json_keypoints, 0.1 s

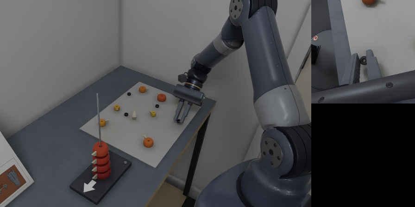R 459 -36 35, -28 60 -75, 91 41 -1, 14. Base. Camera -69 516 661, 62 -51 -60, -58 -81 8
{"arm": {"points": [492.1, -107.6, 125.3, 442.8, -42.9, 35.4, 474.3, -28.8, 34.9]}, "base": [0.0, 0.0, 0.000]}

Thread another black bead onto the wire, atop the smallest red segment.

{"arm": {"points": [490.0, -99.6, 165.2, 447.5, -31.7, 75.3, 465.8, -23.6, 75.0]}}
